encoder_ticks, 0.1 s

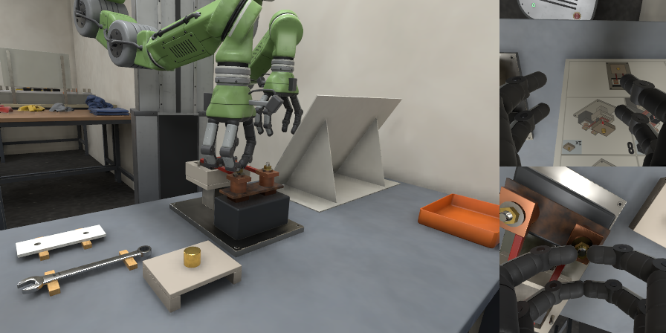R joints -22 -19 72 49 135 127 -153, 458 -42 126, 0 1 -100, 65 -76 0, 7, tips 19 -12 130, 18 12 130, -18 6 128, -18 -6 128. L joints -2 -54 48 123 110 160 33, 249 190 168, 0 0 -100, -20 98 0, 72, tips 18 44 146, 18 -44 147, -18 -44 147, -18 44 147. Torso joints 816. Base. Camera 948 -262 271, -86 45 -25, 46 89 5
1795,1832,2868,2602,3588,3491,309,7,19,-12,130,18,12,130,-18,6,128,-18,-6,128,2023,1431,2592,3452,3296,3870,2425,72,18,44,146,18,-44,147,-18,-44,147,-18,44,147,816,0,0,2048

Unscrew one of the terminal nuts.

1792,1838,2866,2595,3582,3494,310,0,19,-7,128,18,2,125,-18,3,126,-18,-2,126,2024,1431,2593,3451,3296,3870,2425,73,18,44,147,18,-44,146,-18,-44,146,-18,44,146,816,0,0,2048
